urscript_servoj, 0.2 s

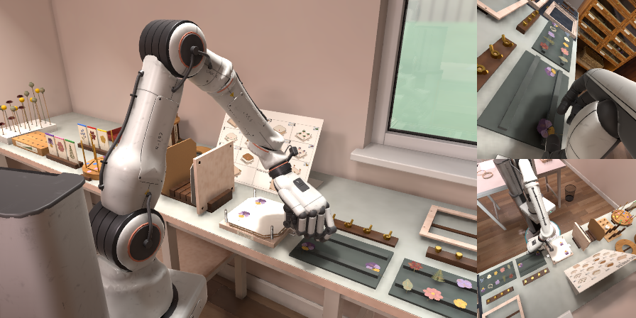R joints 23 20 118 -65 67 108, 440 -308 47, -2 -1 -100, -46 -89 2, 24, tips 23 34 155, 23 99 157, 9 61 105, -14 57 94, -31 56 85. Torso joints 477. Base. Camera -453 -385 664, 88 27 -39, 28 -96 -2
servoj([0.3932, 0.3546, 2.0570, -1.1386, 1.1689, 1.8839])
rq_move(209)
set_thumb([0.023, 0.034, 0.155])
set_index([0.023, 0.099, 0.157])
set_middle([0.009, 0.061, 0.105])
set_ring([-0.014, 0.057, 0.094])
set_little([-0.031, 0.056, 0.085])
set_torso([0.477])
set_base([0.000, 0.000, 0.0000])

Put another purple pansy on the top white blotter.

servoj([0.3938, 0.3736, 2.0612, -1.1578, 1.1530, 1.9197])
set_index([0.023, 0.098, 0.157])
set_little([-0.030, 0.056, 0.085])
set_base([0.000, 0.000, -0.0002])
